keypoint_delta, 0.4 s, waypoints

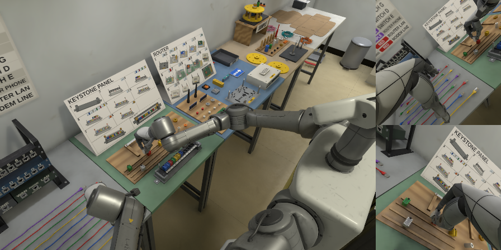R -158 908 745, 0 100 1, -78 -1 63, 6, tips 16 35 134, 17 65 136, 7 48 68, -11 45 61. L -235 803 407, 1 100 0, 62 0 -78, 104, tips 9 10 133, 25 -112 135, 6 -113 135, -11 -113 131. Base. Camera 995, 3 71 71, 100 -5 0

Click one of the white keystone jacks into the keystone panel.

R592484520497500503505500495t504534485i507467485m500500500r500501500 L501500501499499499499499499t500500500i500500500m500500500 B500500500
